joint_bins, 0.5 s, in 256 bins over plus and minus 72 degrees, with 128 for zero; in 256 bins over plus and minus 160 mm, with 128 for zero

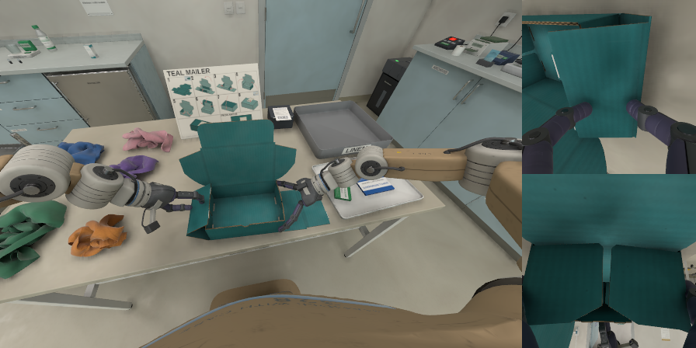R joints 71 47 -101 98 -26 17 -40, 375 -113 40, 3 79 -61, -100 4 0, 126, tips 0 -87 137, 0 80 141. L joints 86 48 -99 116 -45 -8 63, 396 141 93, 22 -52 -82, 5 85 -53, 36, tips 0 27 146, 0 -26 146. Torso joints 495. Base. Head -10 50. Camera 97 -13 559, 63 -11 -77, -17 -99 0

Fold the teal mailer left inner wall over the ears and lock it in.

128 128 128 128 128 128 128 255 128 128 128 128 128 128 120 139 128 123 140 138 113 81 128 126 127 128 128 128 128 128 128 128 128 128
